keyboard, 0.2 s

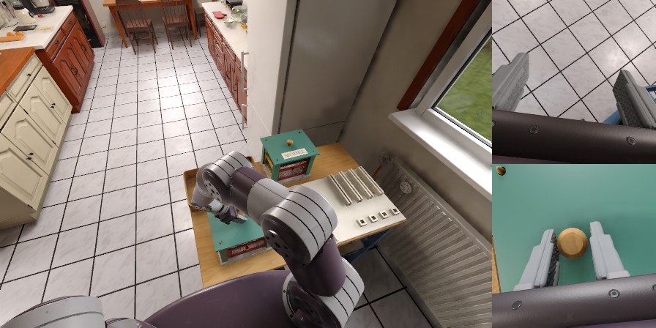R -19 769 404, 52 84 17, 30 0 -95, 36. L -474 654 -23, -61 73 31, 45 0 89, 94. Base. Camera 1775, 0 75 66, 100 0 0

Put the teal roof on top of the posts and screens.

R> r1 z8
